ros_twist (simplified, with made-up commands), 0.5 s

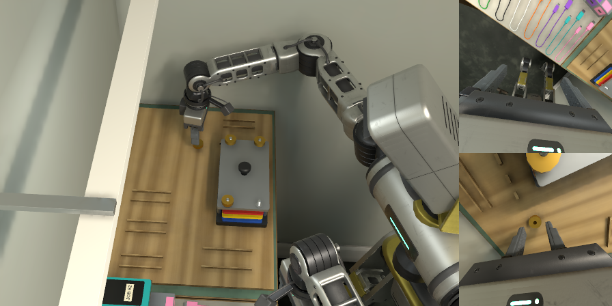R 346 -569 882, 0 0 -100, 50 87 0, 41. L 347 75 1075, 0 0 -100, 0 -100 0, 110. Base. Camera 655 486 2103, -23 -60 -76, -95 31 4

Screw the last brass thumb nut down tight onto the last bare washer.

right_twist: {linear: {x: -0.003, y: -0.001, z: -0.047}, angular: {x: 0.00, y: 0.00, z: 0.00}}
right_gripper: {position: 0.041}
left_twist: {linear: {x: 0.000, y: 0.000, z: 0.000}, angular: {x: 0.00, y: 0.00, z: 0.00}}
left_gripper: {position: 0.110}
cmd_vel: {linear: {x: 0.000, y: 0.000}, angular: {z: 0.000}}
